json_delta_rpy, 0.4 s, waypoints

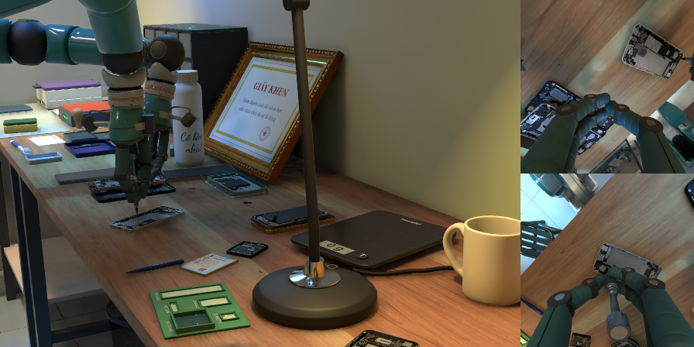R 496 -99 65, 0 0 -100, 62 78 0, 4, tips 0 -10 145, 12 9 146, -12 13 145. L 562 49 56, -29 -12 -95, -70 -65 29, 0, tips 0 6 145, 12 -4 146, -12 -3 146. Base. Camera 172 -1256 391, 43 87 -25, 90 -45 -2

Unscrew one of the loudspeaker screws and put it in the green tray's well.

{"right": {"position": {"x": 0.7, "y": 2.5, "z": -0.2}, "rotation": {"roll": 0.5, "pitch": -0.1, "yaw": -33.3}, "grip": 0.00, "thumb": {"thumb_x": 0.0, "thumb_y": 14.3, "thumb_z": -7.1}, "index": {"index_x": 0.0, "index_y": -7.0, "index_z": -3.0}, "middle": {"middle_x": 0.0, "middle_y": -18.0, "middle_z": -8.0}}, "left": {"position": {"x": -0.3, "y": 0.1, "z": -0.2}, "thumb": {"thumb_x": 0.0, "thumb_y": -1.8, "thumb_z": -0.7}, "index": {"index_x": 0.0, "index_y": 1.5, "index_z": -0.8}, "middle": {"middle_x": 0.0, "middle_y": 1.5, "middle_z": -0.4}}, "base": {"forward": 0.2, "left": 0.0, "turn_left": 0.0}}
